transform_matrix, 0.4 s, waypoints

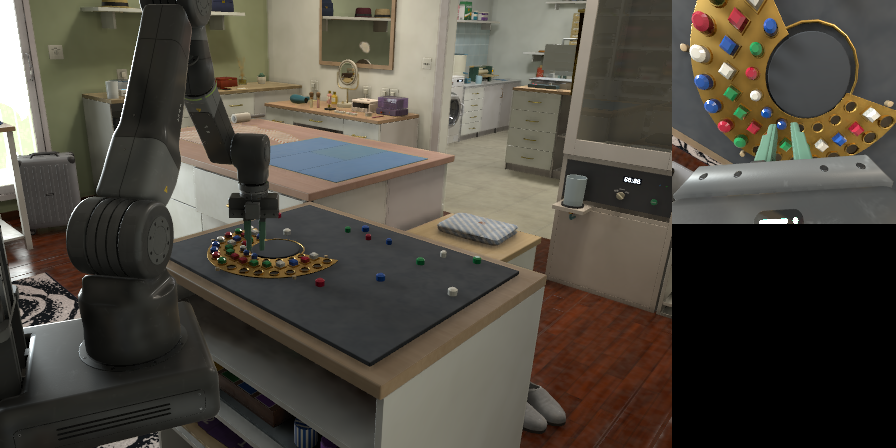R 356 346 50, 0 0 -100, 93 -37 0, 19. Base. Camera 40 -846 533, 38 86 -33, 92 -39 2
matrix: 0.367 0.930 0.002 0.356 0.930 -0.367 0.003 0.346 0.004 0.001 -1.000 0.050; gripper: 0.019
base: 0.000 0.000 0.000

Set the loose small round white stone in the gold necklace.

matrix: 0.496 0.868 0.000 0.501 0.868 -0.496 -0.005 0.298 -0.004 0.003 -1.000 0.067; gripper: 0.028
